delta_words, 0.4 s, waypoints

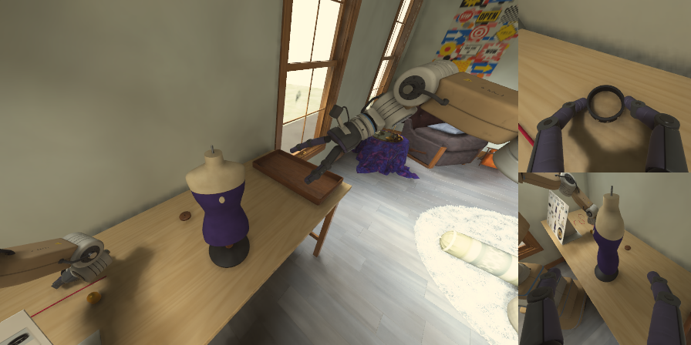R 112 245 390, -82 57 -7, -7 2 100, 126, tips 0 -75 146, 0 74 147. L -654 629 297, -79 57 22, 27 0 96, 52, tips 0 36 146, 0 -32 146. Base. Camera 645, 0 58 81, 100 0 0

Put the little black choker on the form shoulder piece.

R right 0t500500500i500501500 L right 8 up 49 away 6 cw 2 close 15t500487497i500517496 B500500500
